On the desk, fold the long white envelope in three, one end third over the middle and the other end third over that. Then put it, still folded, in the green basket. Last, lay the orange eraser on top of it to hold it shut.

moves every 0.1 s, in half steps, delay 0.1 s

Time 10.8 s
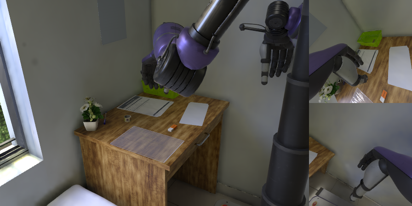C524 R638610568500600500551500586118t516479714i537623719m507623719r478624713l452628691e739555507 L510629581500600499536499407057t527461717i536378719m507377719r478375713l452372691e521557425

L551516525501518498500t501482497i500509498m500505499
L551518525504520499500t500499500i500499500m499500500e495486533
L551518525504520499500m500499500e496486535
L551516525504520499500m500497501e499488538
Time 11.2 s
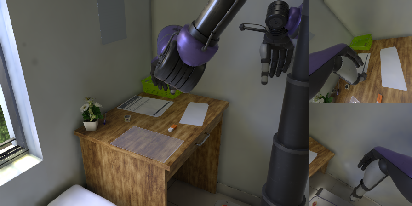C524 R638610568500600500551500586118t516479714i537623719m507623719r478624713l452628691e739555507 L521633586501600499521499402046t527453716i537381719m507379719r478375713l452372691e522556430

L553516524503520497500
L553518524501518498500
L552516527502518499500
L552516527504520499500
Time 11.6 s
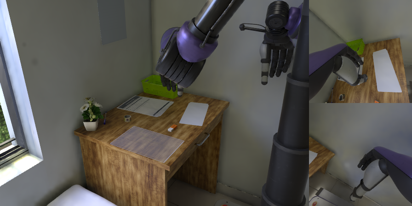C524 R638610568500600500551500586118t516479714i537623719m507623719r478624713l452628691e739555507 L533638592501600498506498400055t526459717i537377719m507377719r478375713l452372691e523555437

L551516525504520499500
L553516524504518499500
L553516524504518499500
L551516525504520499500e501474552
